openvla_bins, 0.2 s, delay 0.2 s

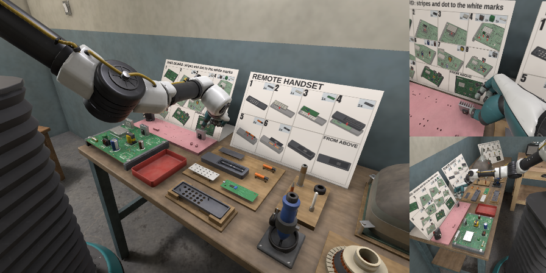R 9 -47 884, -42 57 70, 62 -38 69, 11, tips 15 28 125, 16 65 125, 7 43 74, -10 40 66, -21 39 59. Base. Camera 465, 0 -88 -48

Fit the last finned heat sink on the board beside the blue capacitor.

120 136 139 127 127 126 30 128 128 128 128 128 128 128 128 128 128 128 128 128 128 128 128 128 128
